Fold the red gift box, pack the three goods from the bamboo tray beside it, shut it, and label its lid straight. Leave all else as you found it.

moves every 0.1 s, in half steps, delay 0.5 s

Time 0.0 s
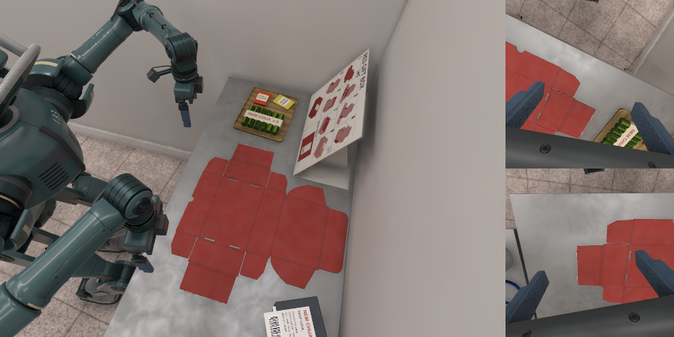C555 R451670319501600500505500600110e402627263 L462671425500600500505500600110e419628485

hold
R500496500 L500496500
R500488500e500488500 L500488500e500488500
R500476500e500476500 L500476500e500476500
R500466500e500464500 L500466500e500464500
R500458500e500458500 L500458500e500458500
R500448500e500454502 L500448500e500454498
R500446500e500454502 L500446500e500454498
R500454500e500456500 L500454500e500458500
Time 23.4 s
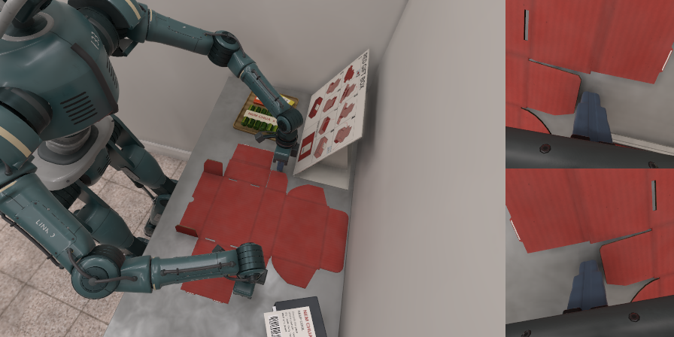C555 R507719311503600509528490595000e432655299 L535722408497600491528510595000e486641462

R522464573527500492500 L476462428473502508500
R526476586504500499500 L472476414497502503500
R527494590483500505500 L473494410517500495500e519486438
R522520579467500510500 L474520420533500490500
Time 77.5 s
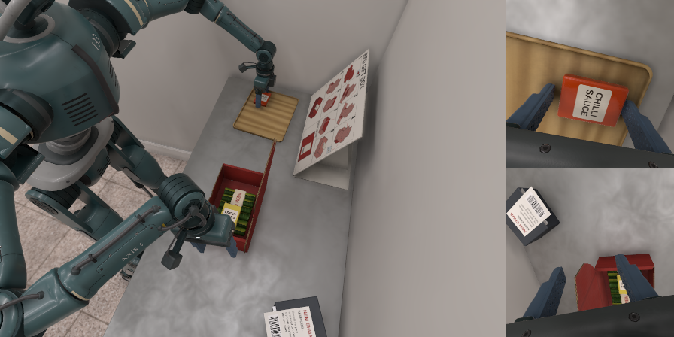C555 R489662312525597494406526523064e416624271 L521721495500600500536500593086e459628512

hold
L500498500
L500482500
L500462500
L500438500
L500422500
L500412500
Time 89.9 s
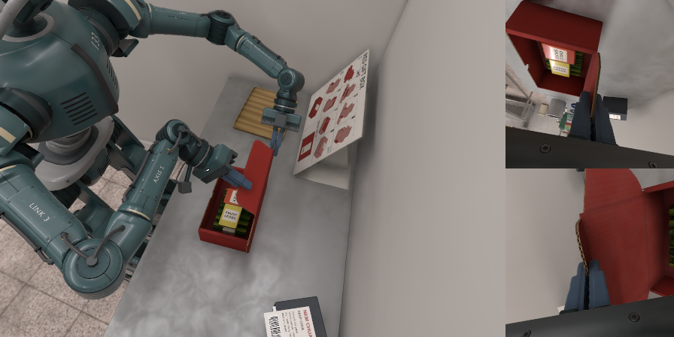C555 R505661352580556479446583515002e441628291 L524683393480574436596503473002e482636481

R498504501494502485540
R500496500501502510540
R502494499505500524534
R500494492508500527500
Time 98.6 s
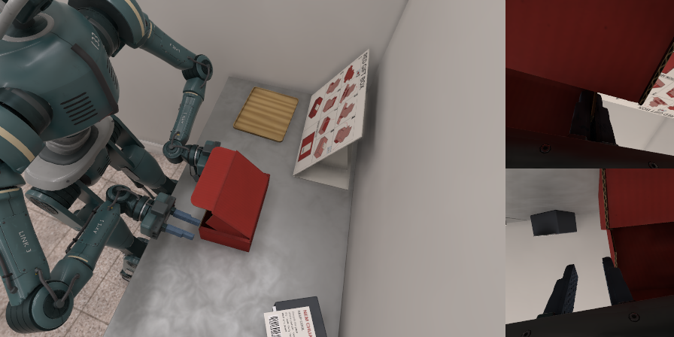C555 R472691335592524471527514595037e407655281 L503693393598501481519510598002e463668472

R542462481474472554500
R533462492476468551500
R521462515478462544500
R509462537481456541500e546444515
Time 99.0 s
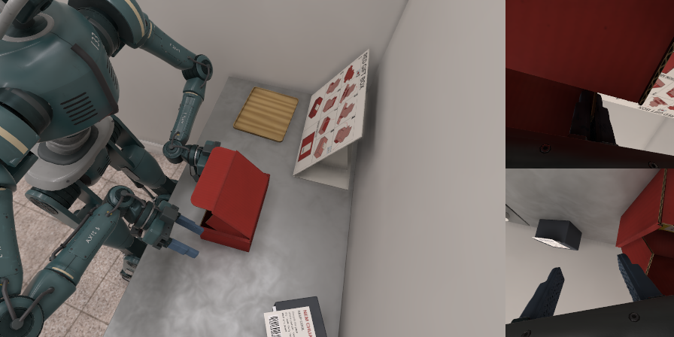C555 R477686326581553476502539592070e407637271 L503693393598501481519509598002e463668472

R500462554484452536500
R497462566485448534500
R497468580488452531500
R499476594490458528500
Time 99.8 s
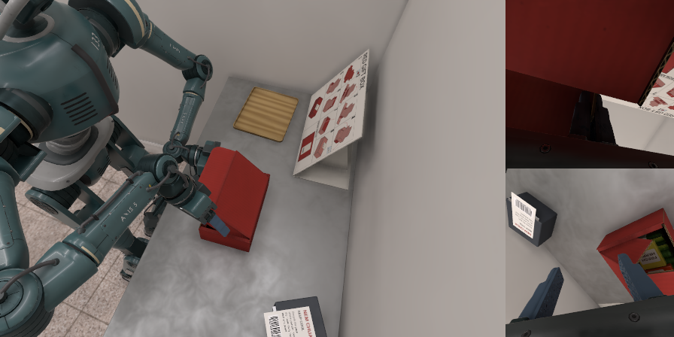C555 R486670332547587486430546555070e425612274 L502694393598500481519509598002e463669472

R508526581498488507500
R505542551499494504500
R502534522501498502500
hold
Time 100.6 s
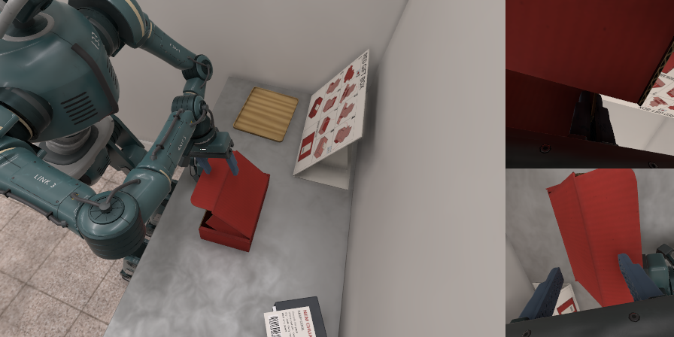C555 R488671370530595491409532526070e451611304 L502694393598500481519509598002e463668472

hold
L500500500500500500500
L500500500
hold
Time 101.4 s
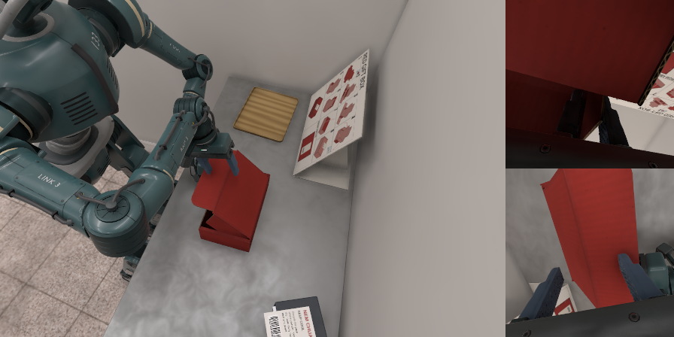C555 R488673371530595492409531525070e452612304 L503694393598501481519509598025e463668472

L438496546518504511500e489488547
L475494556536510523500e510458568
L508494562548514529500e522434579
L520494561551516533540e521424577
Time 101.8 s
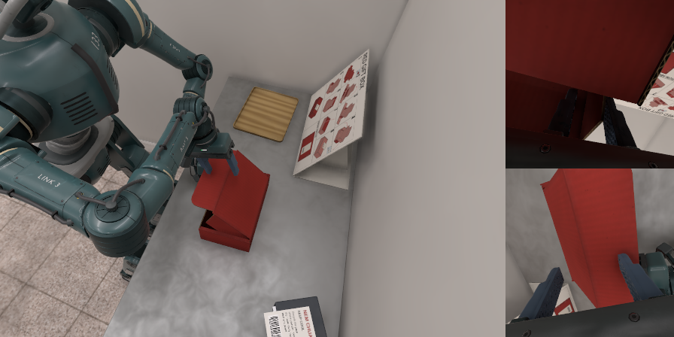C555 R488673371530595492409531525070e452612304 L502694393598501481519509598032e463669472

L529492550552518535540e523418564
L534492538552520535540e525420549
L540494523550522535534e530424531
L543494512549524538500e532430516
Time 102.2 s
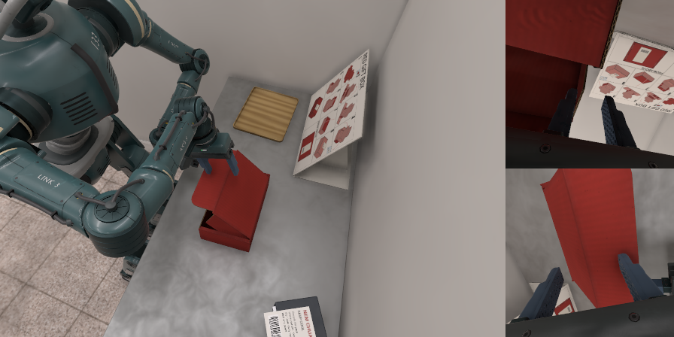C555 R488673371530595492409531526070e452612304 L491693401597512479522498598032e460666482

L545492505547524538500e536434502
L545492505549526538500e539438490
L548494500546530536500e540444480
L552494493544534537500
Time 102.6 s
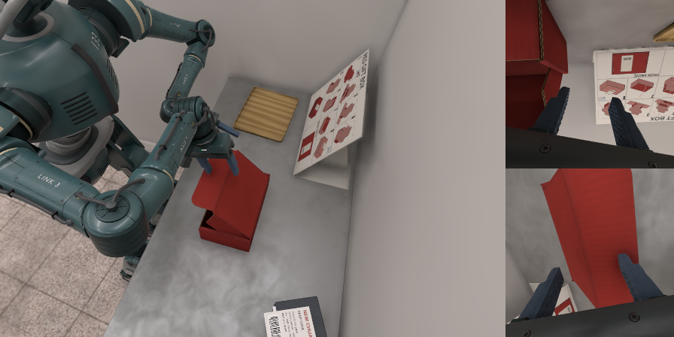C555 R488673371530595492409531525070e452612304 L497691412587543477538470588055e465650495

L561496482540538536500
L567498467534544536500
L570502456527548534500
L574502447524552532500
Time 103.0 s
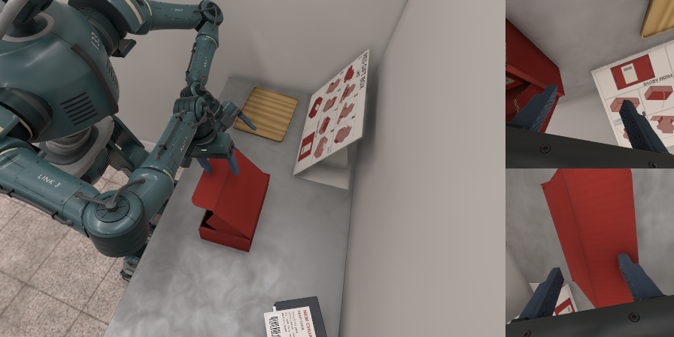C555 R488673371530595492409531525070e452612304 L506690414568571483562456565080e473636496

L570504433521552529500
L557504418518546524500
L536506404513538517500
L518508392509530510500
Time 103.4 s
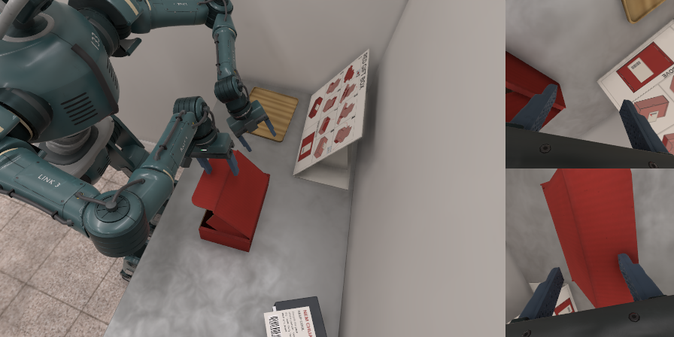C555 R488673371530595492409531525070e452612304 L519689410544589491586461533080e481627488

L507518389506524507500e502508374
R500504500 L500532396506520505500e491510378
R500518500501500502500 L492558417502514501500
R501532502 L482580441502506499500
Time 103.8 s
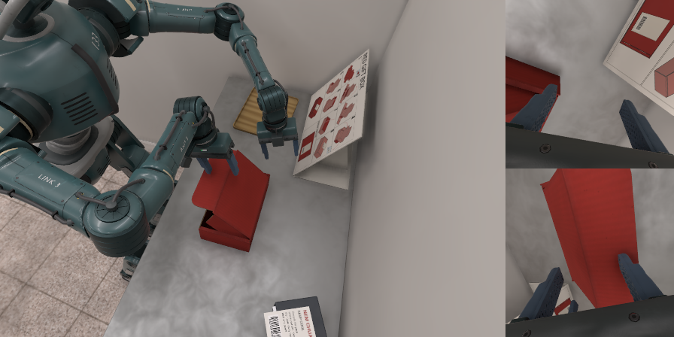C555 R488673371530595492409531525070e452612304 L533690397521598494598479495080e490624467

R501538504501500502500 L477570471
R501540504501500502500 L472544492
R506538500 L482518501
R513538496500502500500
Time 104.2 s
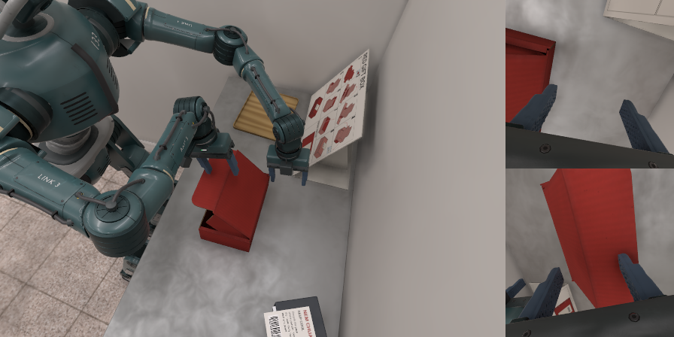C555 R488673371530595492409531526070e452612304 L536693374513599496596486475080e491626440

R521536494 L498504501
R525532493500500500500e502510506
R523530493501500504500
R519528494502500508500
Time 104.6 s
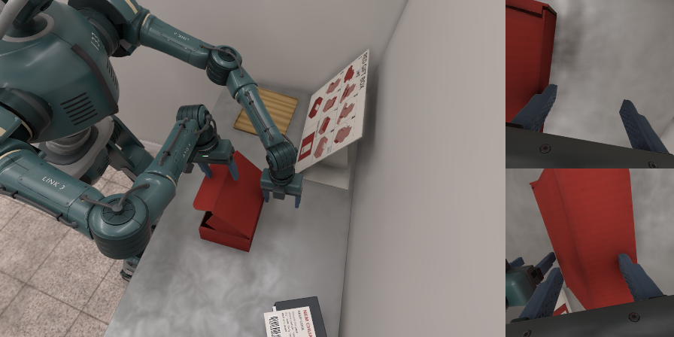C555 R488680372528596492408529526071e452616305 L531706366513599496595487473080e488632431

R513530496503500511500
R508530498503500511500
R504530499503500511500
R500528500503500511500
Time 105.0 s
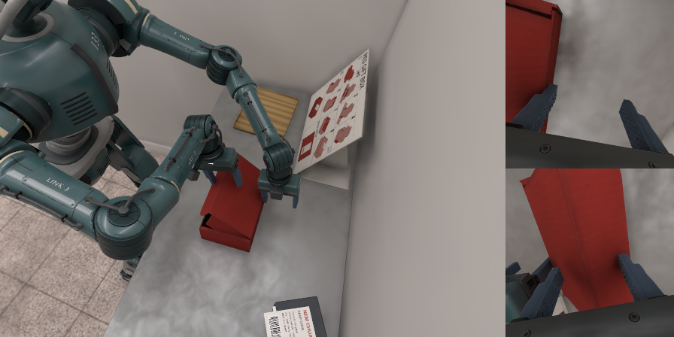C555 R491687371527596492408528526071e452620306 L531706366513599496595486473080e488633431

R494526502504500513500
R484532503505500517525
R476532505
R471530507
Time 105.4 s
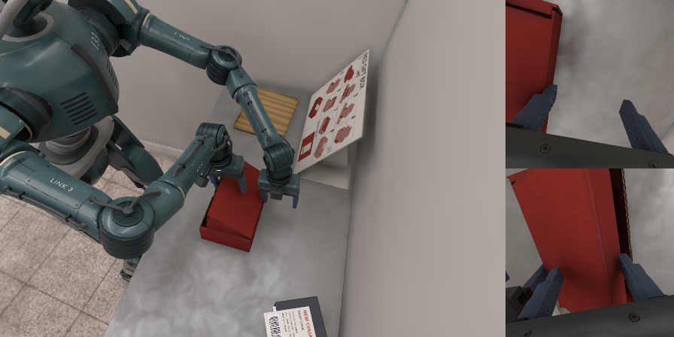C555 R493693371519598494406520527071e452623307 L531706366513599496595486473080e488633431

R473532506
R480530504500500500500
R488522502
hold
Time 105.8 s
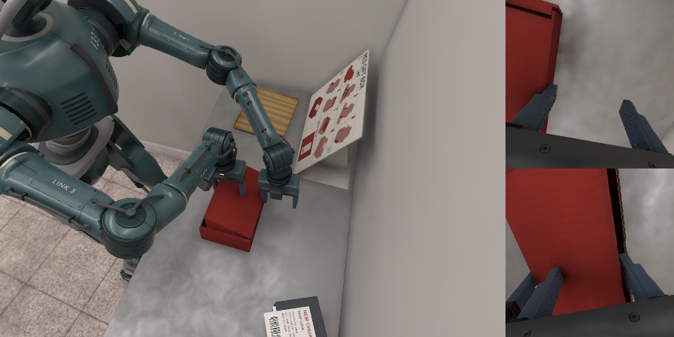C555 R492697371510599497404511527075e452626308 L531706366513599496595486473080e488633431

hold
R498458499e505470494 L511474497
R499418490501500502460 L521446494
R512416455501496496460 L516426497
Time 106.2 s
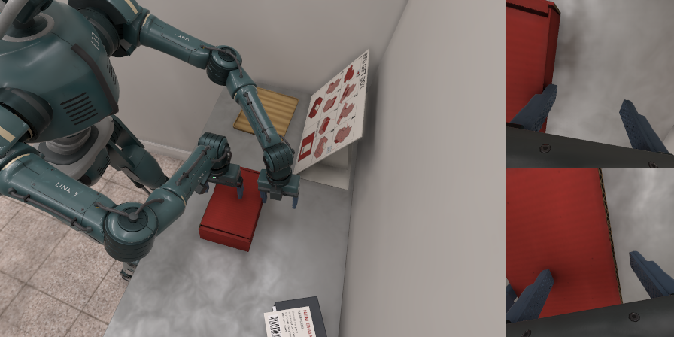C555 R488703372510599498404510527097e451629308 L530707366513599496595486473080e488633431

R520450419499490490460 L504426505500500500510
R527472396497488484465 L491434526501500502500
R528482391499486484500 L480452546501500504500e516470562
R528486390499486484500 L473474564501500504500
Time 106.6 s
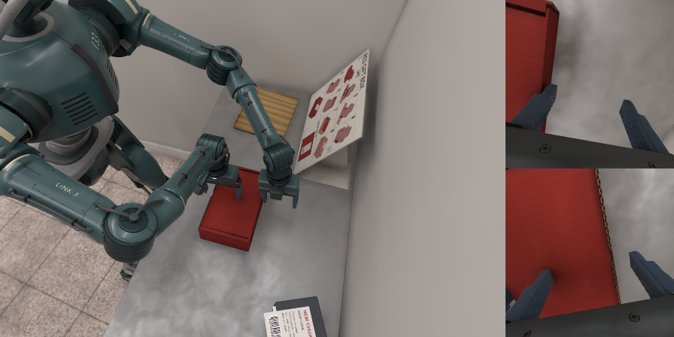C555 R487702372509600498404510527097e451628308 L531705366513599496595486473080e488632431

R529488387499486482500 L469490572502500506500
R527490388497488482500 L468498574502500506500
R528488390497488482500e436486446 L468498574502500506500
R528486391499486484500e436488452 L468498574502500506500
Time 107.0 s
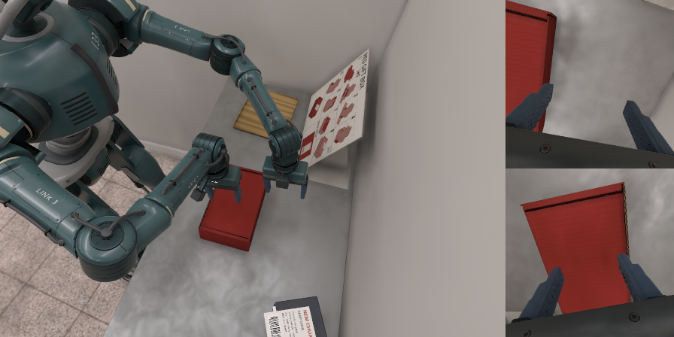C555 R491689358517599498404517522065e446620295 L532690367513599496595487473090e490625435

R528486390499486484500e432492455 L468500574502500506500
R526488390499488482500e439492464 L468500574502500506500
R526488392497488482500e443496471 L468498574502500508500e483492570
R528486391497486482500 L470496574e480488566
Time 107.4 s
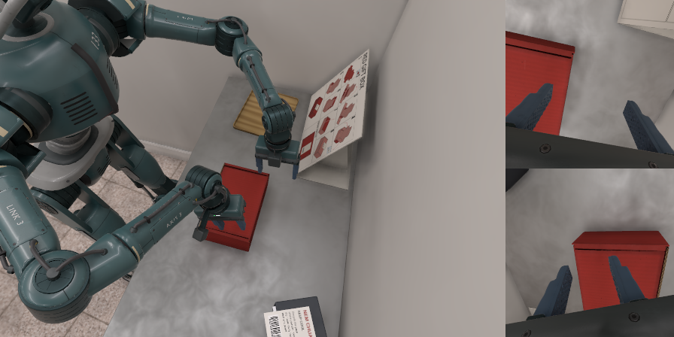C555 R496686335529596499405529512048e432618280 L526686381510599497596489473090e492622452

R526488390499486482500 L470498574502500506500e476490568
R526492390499486484500 L468502574502500506500
R528498398499488484500 L468498574502500506500
R530536424498492488500 L468498574502500506500
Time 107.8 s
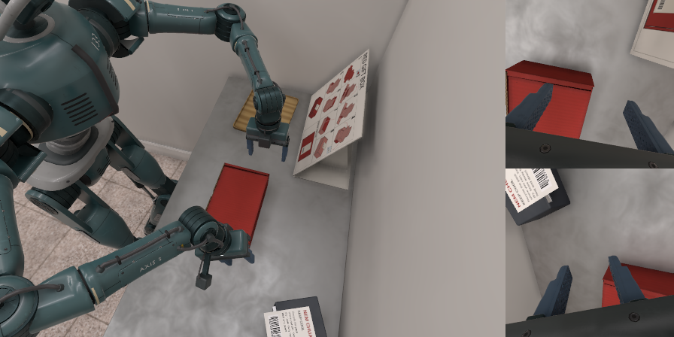C555 R502684312541591502409541503048e419615271 L520686397507600498596493473090e490622468

R528570462498494492500 L470498567502500506500
R519560486 L482498543
hold
L498500501
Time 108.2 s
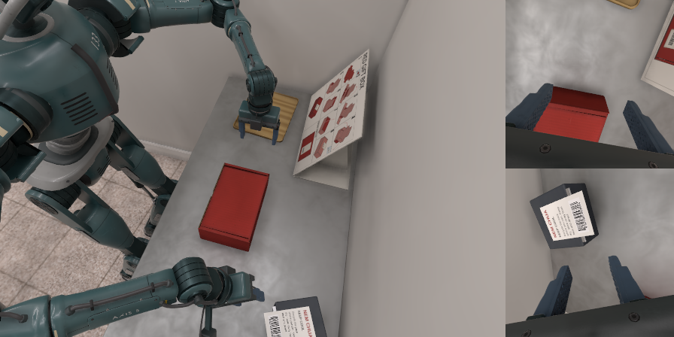C555 R508681289552585506415552494048e409616267 L513685412503600498596497472090e485621483

L500500500
hold
hold
R518522505
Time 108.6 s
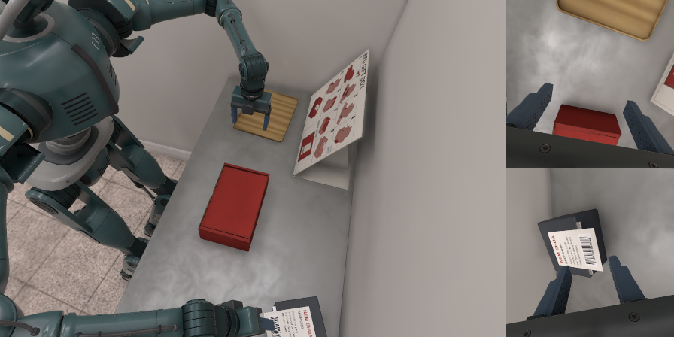C555 R514690278557582508419557489048e411622268 L507685426500600499596500473090e478620494

R534542509500498500500e544518522
R536546510
R526534505
R520530503
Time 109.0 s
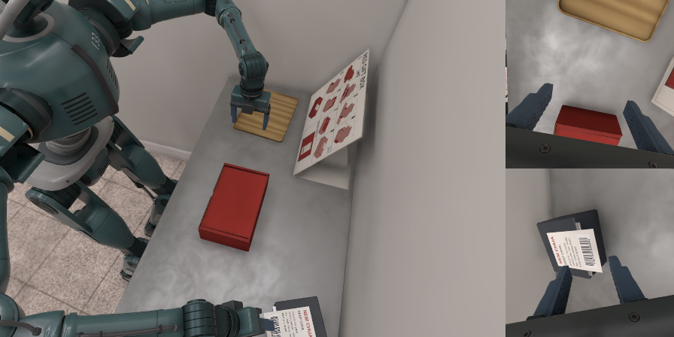C555 R514691278557582508419558489048e411622268 L507685426500600499596500472090e478620495

R518526503500500500492
R516508504
R509490502
R506480500
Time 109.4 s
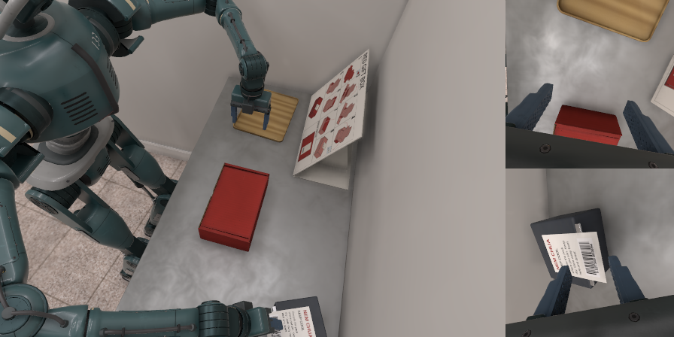C555 R520698280557582508419557489048e418625272 L507685426500600499596500473090e478619494

R506480500500500500460
R504486501
R504490501
hold
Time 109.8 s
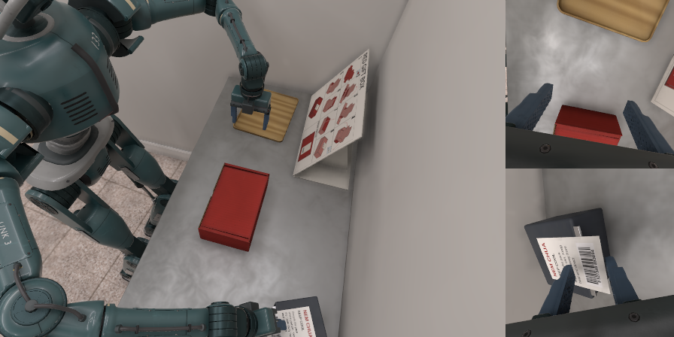C555 R523701280557582508419557489040e422628275 L507685426500600499596500473090e478619494

R502502499
R498498501
R496496499
hold
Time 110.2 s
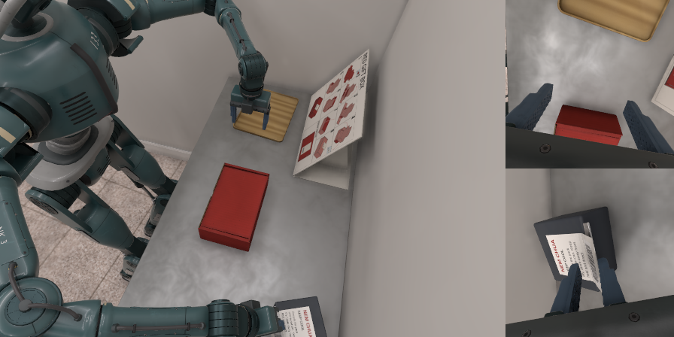C555 R523697280557582508419557489018e422627275 L507685426500600499596500472090e478619494

hold
hold
R502486501
R506472500
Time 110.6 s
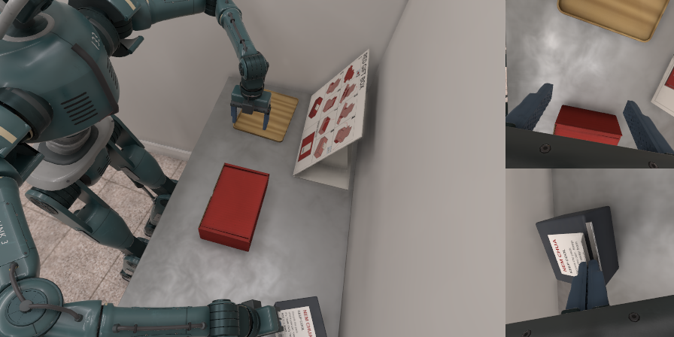C555 R524697280557582508419558489000e422626275 L507685426500600499596500473090e478619494

R509462502
R509460502
R511454501
R513446502e504472499
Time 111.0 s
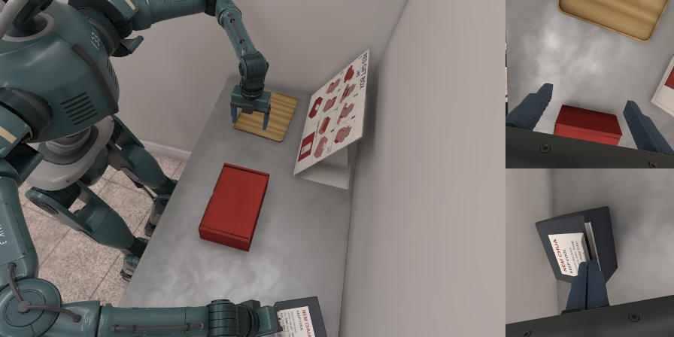C555 R523697280557582508419557489000e421626274 L507685426500600499596500473090e478619494

R513438502
R507434502
R499428498
R495426497
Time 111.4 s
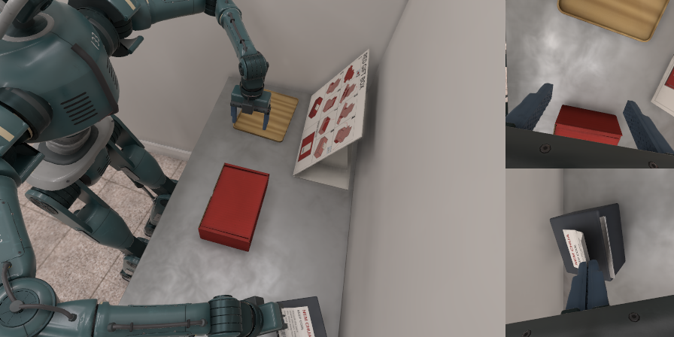C555 R525689281557582508419557488000e422624274 L507685426500600499596500473090e478619494

R496450499
R496482501
hold
hold
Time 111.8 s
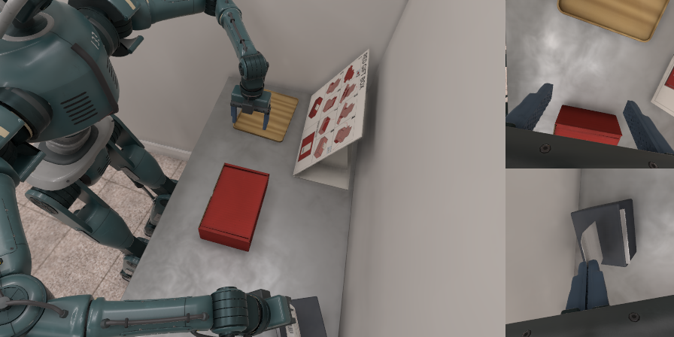C555 R527676281557582508419557488000e422618273 L507685426500600499596500473090e478619494

R487504539499506498500
R473506579499512496500e487482491
R465506600501514496500
R465506598501514498500
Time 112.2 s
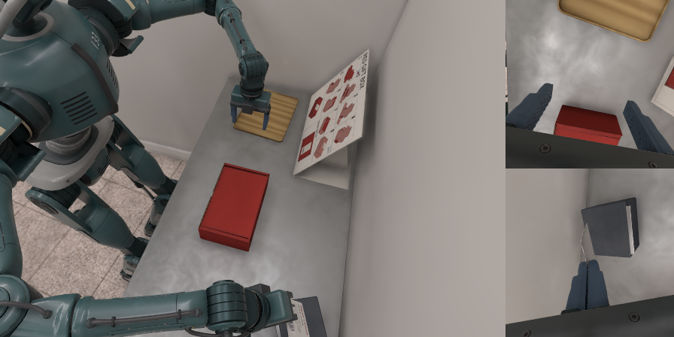C555 R526667281557582508419557488000e420614272 L507685426500600499596500473090e478619494

R466510596501514498500
R465510598499514498500
R465508598499514498500
R465506598501514498500
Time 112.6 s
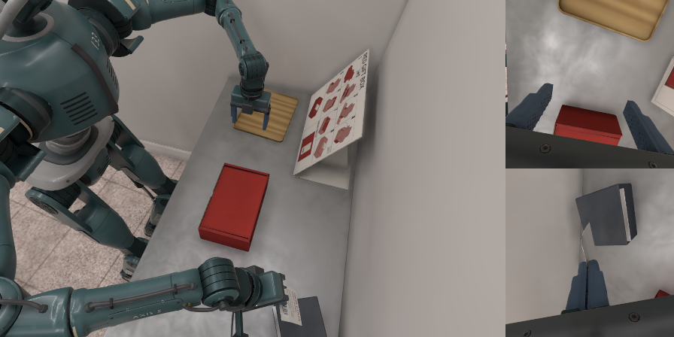C555 R522668291559581505419559492000e418612271 L507685426500600499596500472090e478619494

R465508598501514498500
R465508598501516498500e550510533
R465508598499516496500e559508543
R465508598499514496500
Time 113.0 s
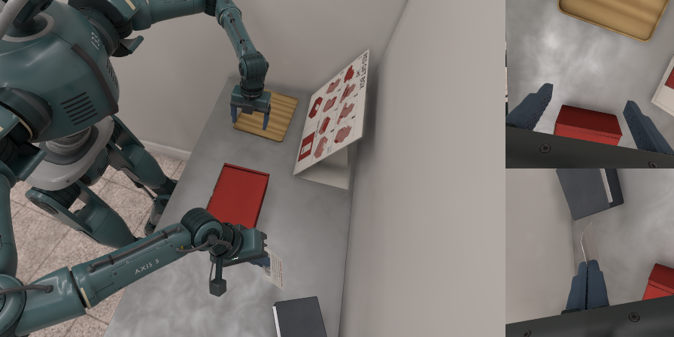C555 R514670311560580499420560500000e419612271 L507685426500600499596500472090e478619494

R465508598501514498500
R465508598501514498500
R465508598499514498500
R467506591499512498500
